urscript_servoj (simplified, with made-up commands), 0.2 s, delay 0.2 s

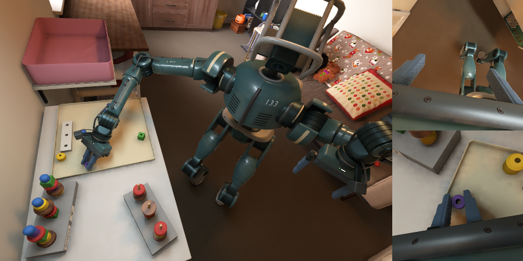R joints 78 61 -95 83 61 -39 -142, 619 -406 33, 64 -2 -77, -3 -100 0, 22. L joints 147 69 -108 121 -55 109 -125, 300 292 320, 0 0 -100, 0 -100 0, 110. Torso joints 299. Base. Camera 753 79 778, -60 -26 -76, -57 80 17
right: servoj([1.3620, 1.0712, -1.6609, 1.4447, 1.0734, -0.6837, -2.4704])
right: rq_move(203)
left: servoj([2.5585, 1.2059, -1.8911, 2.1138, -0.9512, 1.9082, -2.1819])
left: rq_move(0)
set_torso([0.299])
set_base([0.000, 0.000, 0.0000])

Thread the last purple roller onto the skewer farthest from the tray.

right: servoj([1.4203, 1.0843, -1.6330, 1.5024, 1.0866, -0.7801, -2.4600])
right: rq_move(255)
left: servoj([2.5581, 1.2064, -1.8914, 2.1133, -0.9519, 1.9082, -2.1828])
set_base([0.000, 0.000, -0.0003])
